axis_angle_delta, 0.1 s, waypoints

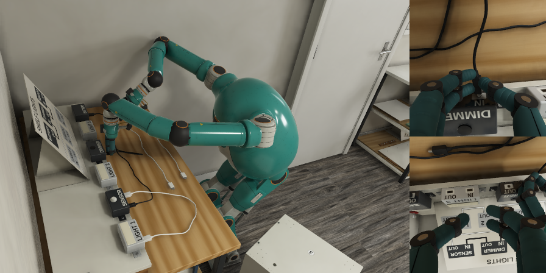R 595 -149 152, 77 15 -62, -14 99 5, 24, tips 0 -21 146, 12 20 147, -12 20 147. L 633 -1 68, 3 0 -100, 2 100 0, 3, tips 0 10 143, 12 -10 146, -12 -10 146. Base. Camera 764 1151 985, -35 -74 -57, -93 34 13

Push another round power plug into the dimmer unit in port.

right position: 0.1 0.0 0.0; gripper: 2.4; thumb: 0.0 0.0 0.0; index: 0.0 0.0 0.0; middle: 0.0 0.0 0.0
left position: 0.3 0.0 0.1; rotation: -0.09 -1.00 0.04 0.3; gripper: 0.0; thumb: 0.0 -3.8 -3.0; index: 0.0 3.5 -2.3; middle: 0.0 3.4 -2.2
base: 0.0 0.0 0.0
